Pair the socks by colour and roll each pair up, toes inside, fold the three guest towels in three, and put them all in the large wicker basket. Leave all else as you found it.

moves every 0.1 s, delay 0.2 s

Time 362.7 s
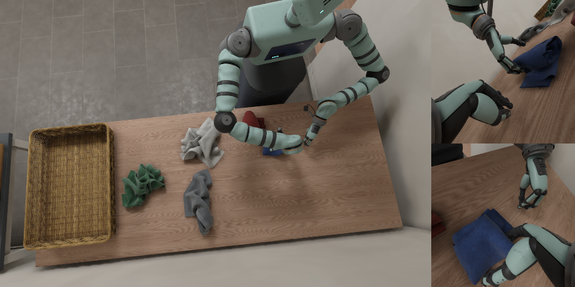C578 R575783304450586494586551510071t513498604i517582605m504581605e509720322 L609787316489595470533532589004t509468603i521452607m502452607e686751387

L484493503504499498500t502505501i499494500
L482496503504499498500i499495500m501498500
L481497503505499498500i498499499m501499499
L479497503505498498500m501500499
L479497503504498498500t501499500
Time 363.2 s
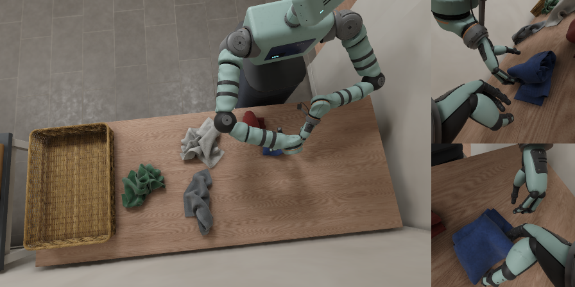C578 R575783304450586494586551510071t513498604i517582605m504581605e509720322 L600785318493597478532523592015t511474604i520446607m503448606e679752379

L479497503504499499500
L481498502504499499500i499501499
L484498502503499499500e485498488
L487498501502500499500
L490499501502500499500
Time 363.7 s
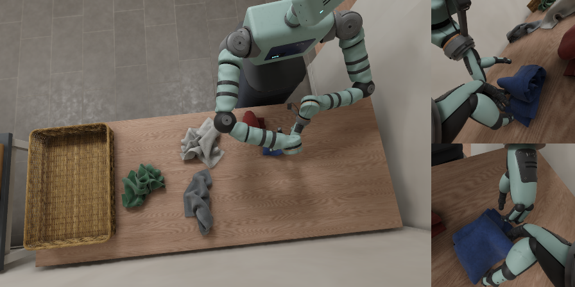C578 R575783304450586494586551510071t513498604i517582605m504581605e509720322 L589784319496599486530515594012t512473604i518449605m503448605e668753372

L493501501502500499500
Ri501500500 L494504501502500500500
L495507501502500500500
L496508501
L498506501
